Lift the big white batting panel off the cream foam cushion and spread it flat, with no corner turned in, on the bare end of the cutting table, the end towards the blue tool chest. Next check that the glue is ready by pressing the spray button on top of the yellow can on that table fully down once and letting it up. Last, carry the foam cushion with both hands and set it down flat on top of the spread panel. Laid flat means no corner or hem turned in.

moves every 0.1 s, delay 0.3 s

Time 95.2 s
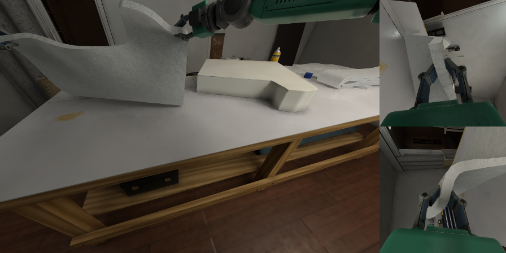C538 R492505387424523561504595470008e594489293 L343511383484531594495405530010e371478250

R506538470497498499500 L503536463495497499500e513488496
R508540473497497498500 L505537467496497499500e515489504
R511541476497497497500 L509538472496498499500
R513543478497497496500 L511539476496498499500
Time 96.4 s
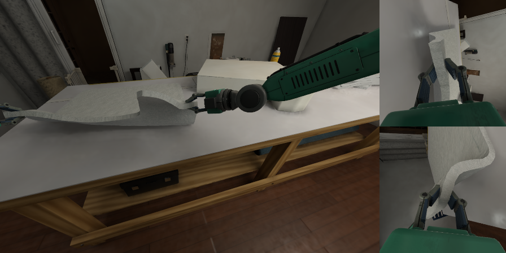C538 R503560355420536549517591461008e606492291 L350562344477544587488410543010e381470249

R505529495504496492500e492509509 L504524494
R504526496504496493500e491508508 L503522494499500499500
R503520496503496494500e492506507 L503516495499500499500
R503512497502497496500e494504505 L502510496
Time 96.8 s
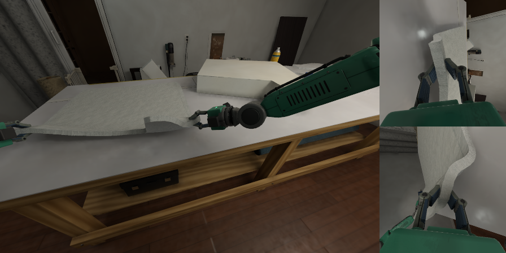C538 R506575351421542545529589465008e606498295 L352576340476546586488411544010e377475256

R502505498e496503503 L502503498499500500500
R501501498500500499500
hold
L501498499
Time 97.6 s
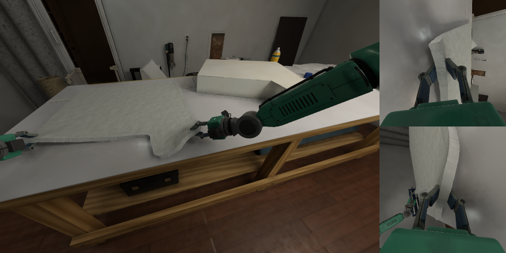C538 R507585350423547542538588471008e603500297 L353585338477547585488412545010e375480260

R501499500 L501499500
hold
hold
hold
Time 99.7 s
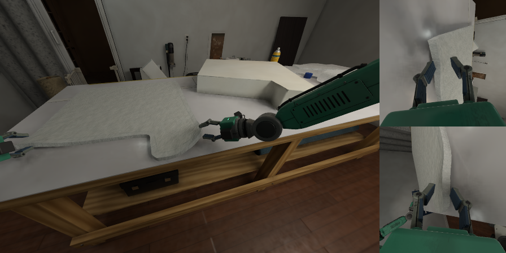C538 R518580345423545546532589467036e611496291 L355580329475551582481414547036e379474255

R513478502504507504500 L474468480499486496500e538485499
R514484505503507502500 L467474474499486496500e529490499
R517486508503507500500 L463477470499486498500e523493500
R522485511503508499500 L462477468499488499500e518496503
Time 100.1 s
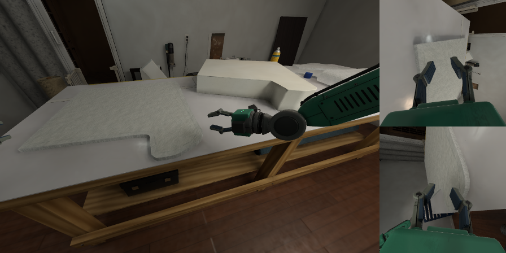C538 R524567343425534557520593470036e616489283 L350563325465552578468415542036e398462254

R526483513504509499500 L463477467499489500500e515498506
R529482514504510498500 L463478468500490502500e512501511
R530482514504510497500 L463478468500491503500e510504516
R530481514504509497500 L463477468500492504500e508508522
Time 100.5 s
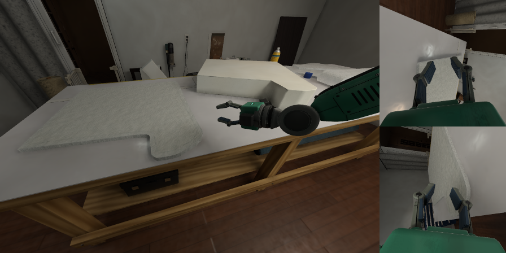C538 R532561348432532566517595472036e617484277 L334554313453555569457417537036e408459252

R530481514504509497500 L463477468501492505500e506511528
R531481515503508498500 L463477468501491505500e502514529
R530481515503506499500 L463477468501490505500e495510518
R530481514503505500500 L463477468501488505500
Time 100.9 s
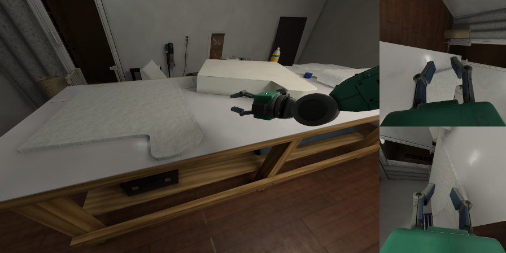C538 R545553354443530577517596476036e618478270 L317544299442553562457415531036e412459257

R530480513502504501500 L463477467501487505500
R530480513501502502500 L463477467501486505500
R530481514501502502500 L464477467500485505500
R530483513500501502500e526518490 L466478469499484505500
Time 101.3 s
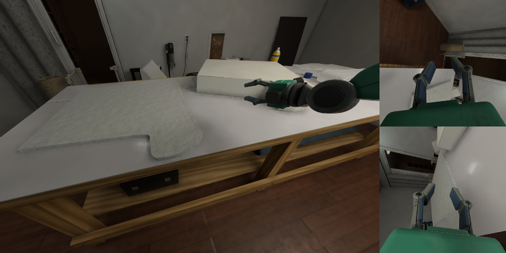C538 R558546360451527583516596478036e622476263 L300535286430548553458412523036e410463263

R527484512e525520491 L468480471498484504500
R521487509e518516494 L476484478498488504500
R513490505500501500500e510509497 L485489485499492503500
R506495502e504505500 L493494492
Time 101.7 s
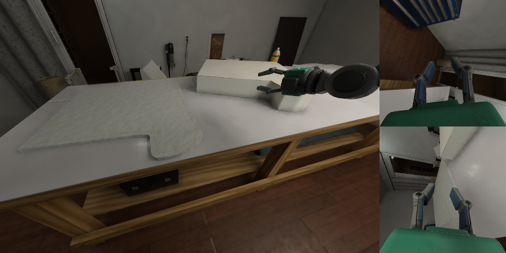C538 R571538367451525584513597478036e633482257 L284527272417543536460410515036e405464263

R501498500500500500500e501502501
L501498499500499500500
hold
hold
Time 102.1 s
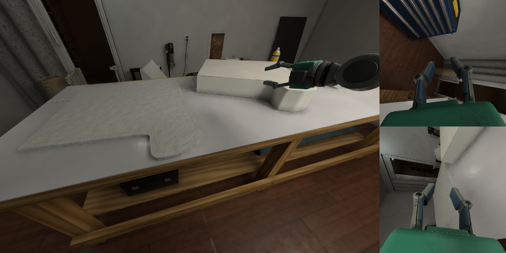C538 R575535369452526584513597478036e638486255 L278523267413541527461409512036e402466264

hold
R501498498 B503497496
B508492488
B515486480
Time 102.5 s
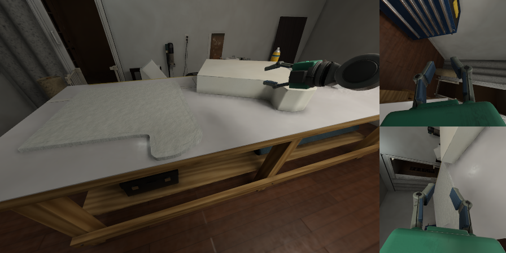C538 R575535369452526584513597478036e638486255 L278523267413541526461409512036e402466264

B521480472
B526474464
B530469456
B535465449
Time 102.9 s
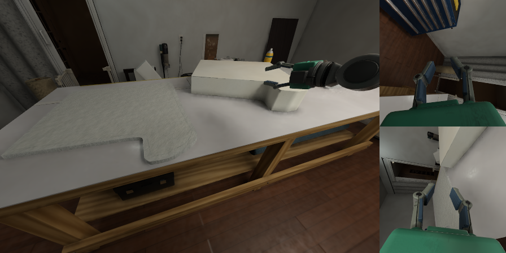C538 R576535369452526584514597478036e639487256 L279524267413541526460409512036e403466263

B539461444
B542457439
B544454434
B546451431
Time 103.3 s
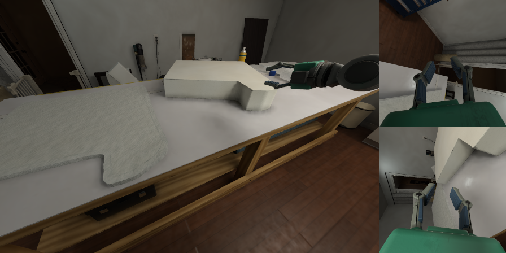C538 R576535369452526584513597478036e638488255 L280523267413541526461409512036e402465260

B548449429
B549448428
B549449427
B548449428
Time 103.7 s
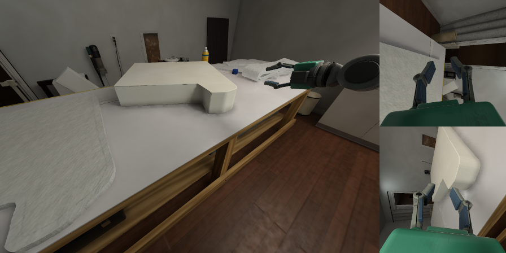C538 R576535369452526584513597478036e637488255 L280523267413541526461409512036e401465259

B547450430
R500498498 B545453433
B542456438
B540459442
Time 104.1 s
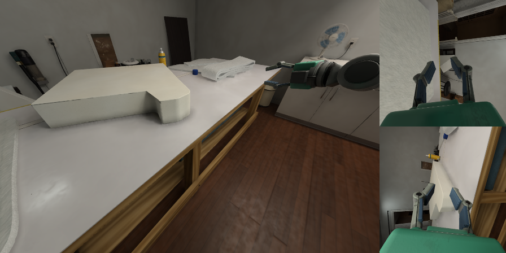C538 R576535369452526584513597478036e636487255 L279523267413541526461409512036e400465259

B536463447
B531469454
B527474461
B522479469
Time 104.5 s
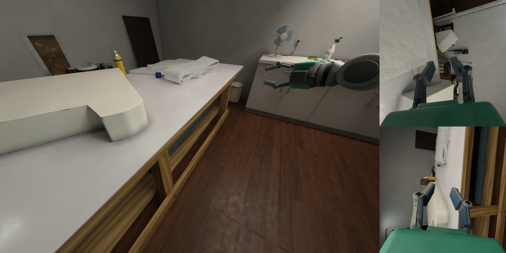C538 R575535369452526584513597478036e636487255 L278523267412541526461409512036e399466260

B516484477
B510490485
B505496493
B504499497
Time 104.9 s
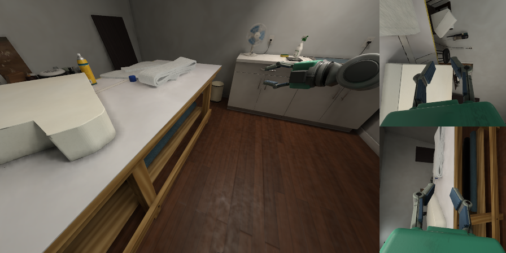C538 R575535369452526584513597478036e636486255 L278522267412541526461409512036e400466262

B510501496
B519501492
B527501489
B535501486
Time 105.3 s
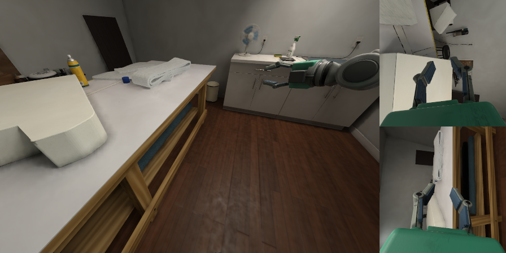C538 R574535369452525584513597478036e637486255 L278523267412541526461409511036e401466264

B542501482
B549502479
B554502477
B560502474
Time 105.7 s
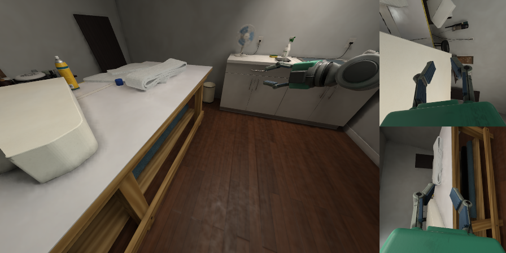C538 R575535369452526584513597478036e638487254 L279523267413541526461409512036e402466262

B564502472
B567502471
B569502470
B571502469
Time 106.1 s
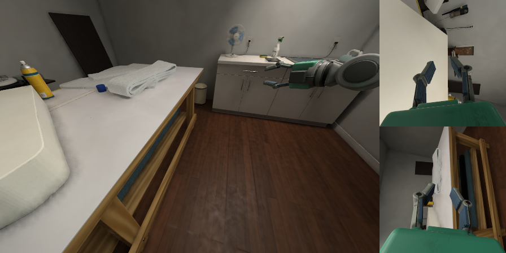C538 R575535369452526584513597478036e638487253 L279523267413541526461409512036e402466260

B571502469
B570502470
B568502471
B566502471
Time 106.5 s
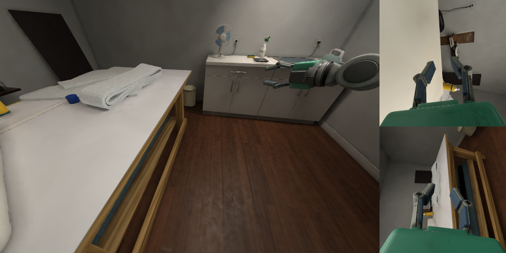C538 R575535369452526584513597478036e638487253 L279523267413541526461409512036e402466259

B562502473
B558502475
B553501477
B547501480
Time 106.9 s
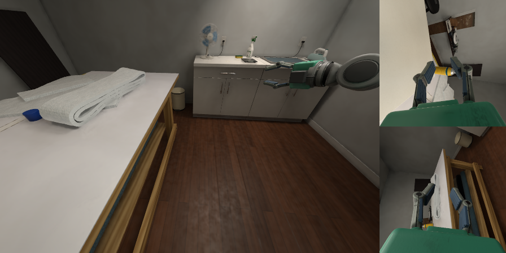C538 R575535369452526584513597478036e638487253 L279523267413541526461409512036e402466260

B539501483
B532502486
B525501489
B517501492
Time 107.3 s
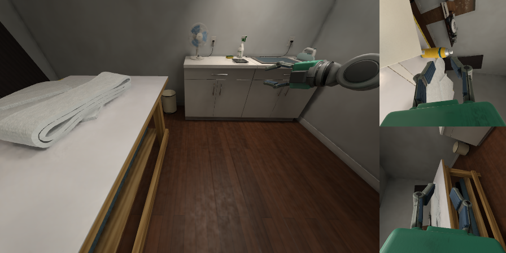C538 R575535369452526584513597478036e638487253 L279523267413541526461409512036e402466261

B508501496
hold
hold
hold
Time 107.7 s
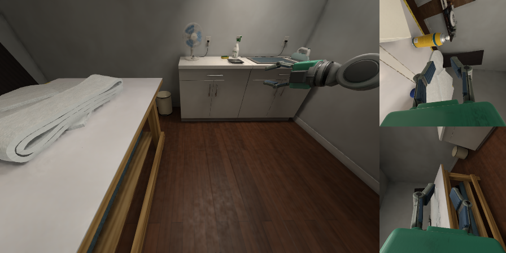C538 R575535369452526584513597478036e638486254 L278523267413541526461409512036e402466263

hold
hold
hold
L500498499500500500464
